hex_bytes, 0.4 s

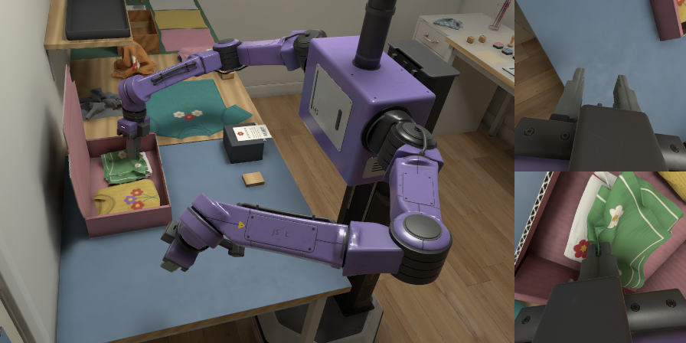R -327 853 1065, -9 98 -18, -47 -20 -86, 5. L -119 710 562, -36 87 33, 30 -22 93, 39. Base. Camera 896, 5 64 76, 100 -7 0

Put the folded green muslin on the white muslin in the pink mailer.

8057E2800800800800FFF800800800800800800958800800800
